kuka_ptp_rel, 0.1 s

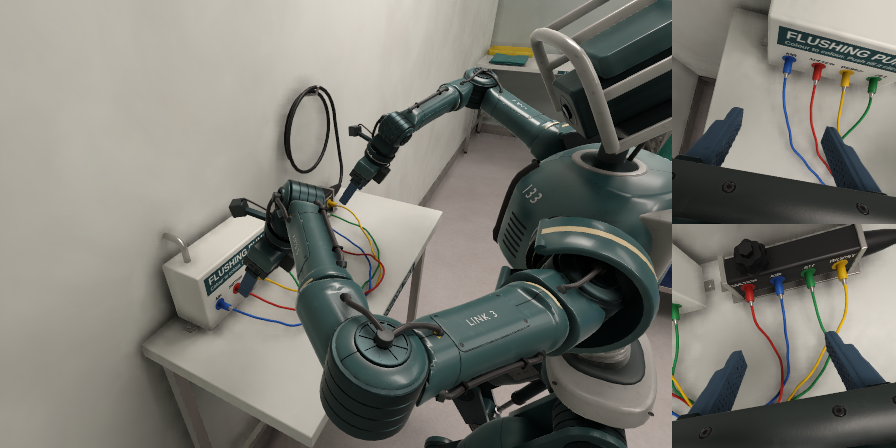R joints 111 33 -105 108 77 -74 78, 521 -103 1027, 50 0 -87, 0 -100 0, 80. L joints 108 60 -101 110 78 -73 52, 527 273 1031, 49 0 -87, -1 -100 0, 80. Torso joints 376. Base. Camera 135 697 1508, 40 -74 -55, -88 -47 -1

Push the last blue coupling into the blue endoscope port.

END
